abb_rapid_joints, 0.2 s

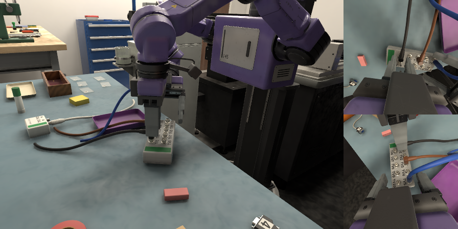R joints 108 1 63 83 76 24 -148, 550 201 850, 39 66 -64, 86 -51 0, 80. L joints 131 -9 -17 69 42 -77 -24, 615 278 869, 0 1 -100, -52 -85 0, 26. Torso joints 610. Camera 800 707 1115, -43 -80 -41, -89 46 3
T_ROB_R: MoveAbsJ [107.9,1.4,63.0,83.3,75.8,24.1,-148.0], vmax, fine, tool0;
T_ROB_R: g_MoveTo 80.0;
T_ROB_L: MoveAbsJ [130.7,-8.8,-17.3,69.2,42.0,-76.8,-23.7], vmax, fine, tool0;
T_ROB_L: g_MoveTo 26.3;
Set_torso [610.0];

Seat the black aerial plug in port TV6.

T_ROB_R: MoveAbsJ [104.6,-2.3,62.6,77.4,76.8,23.0,-149.8], vmax, fine, tool0;
T_ROB_L: MoveAbsJ [129.6,-9.5,-18.3,69.4,43.3,-75.9,-24.4], vmax, fine, tool0;
